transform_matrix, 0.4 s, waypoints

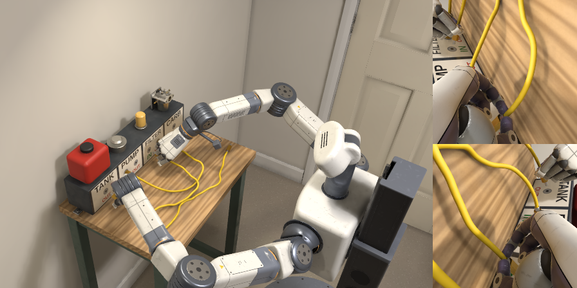R 626 100 34, 60 -3 -80, -5 100 -8, 0, tips 18 37 107, 19 54 108, 7 45 62, -10 43 56, -22 42 51. L 609 336 33, 58 19 -79, -7 98 18, 0, tips 18 -35 107, 19 -52 108, 7 -45 63, -10 -43 56, -22 -42 51. Camera -158 1052 1173, 39 -65 -65, -83 -55 5
right matrix: -0.800 -0.048 0.598 0.626 -0.084 0.996 -0.033 0.100 -0.594 -0.077 -0.801 0.034; gripper: 0.000; thumb: 0.018 0.037 0.107; index: 0.019 0.054 0.108; middle: 0.007 0.045 0.062; ring: -0.010 0.043 0.056; little: -0.022 0.042 0.051
left matrix: -0.814 -0.069 0.577 0.609 0.049 0.981 0.187 0.336 -0.579 0.181 -0.795 0.033; gripper: 0.000; thumb: 0.018 -0.035 0.107; index: 0.019 -0.052 0.108; middle: 0.007 -0.045 0.063; ring: -0.010 -0.043 0.056; little: -0.022 -0.042 0.051

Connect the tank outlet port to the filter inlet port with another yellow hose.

right matrix: -0.805 0.020 0.593 0.637 -0.033 0.996 -0.079 0.101 -0.593 -0.083 -0.801 0.036; thumb: 0.019 0.045 0.103; index: 0.020 0.047 0.104; middle: 0.007 0.045 0.063
left matrix: -0.815 -0.090 0.573 0.621 0.032 0.979 0.201 0.336 -0.579 0.182 -0.795 0.032; thumb: 0.018 -0.043 0.103; index: 0.021 -0.045 0.103; little: -0.021 -0.041 0.051
